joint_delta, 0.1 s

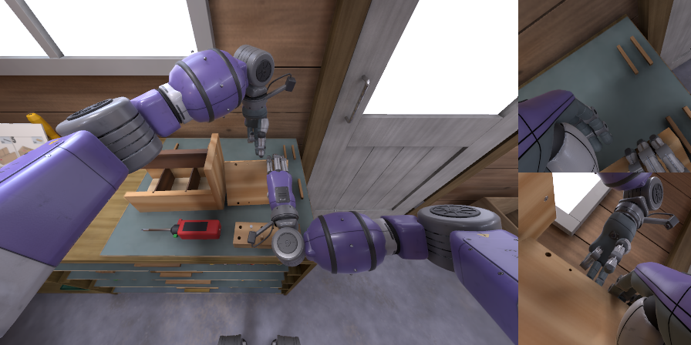R joints 76 33 -104 115 -49 -89 104, 502 -34 91, 83 5 -56, 56 4 83, 96, tips 13 -37 105, 21 103 124, 4 102 125, -12 102 121. L joints 105 10 -74 62 74 -97 53, 547 0 153, -58 -4 -81, -81 -5 59, 40, tips 15 -19 125, 24 -74 125, 6 -74 125, -10 -40 66. Torso joints 441. Base. Head 1 49. Camera 159 1 502, 66 1 -75, 1 -100 0

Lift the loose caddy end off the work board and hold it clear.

R495497494484487500511500t500501501i500492502m500496501r500497501 L473528495573486510541501t500500500i500501501m500500500r500501500 B500500500
